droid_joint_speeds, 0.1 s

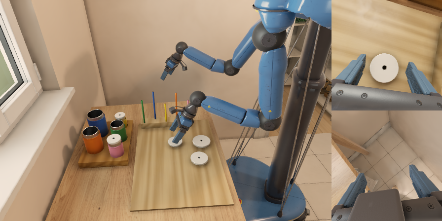R joints 0 21 93 0 -85 8, 659 -215 884, 49 0 -87, -12 -99 -6, 94. L joints 2 -16 123 -13 -79 -155, 434 279 817, 45 24 -86, 47 -88 0, 86. Torso joints 644. Base. Camera 95 1162 1587, 33 -77 -55, -93 -36 -5

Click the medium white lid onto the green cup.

[0.00, 0.00, 0.00, 0.00, 0.00, 0.00, 0.00, 0.00, -0.02, -0.14, -0.01, 0.16, 0.04, 0.09, 0.000, 0.000, 0.000, 0.00]
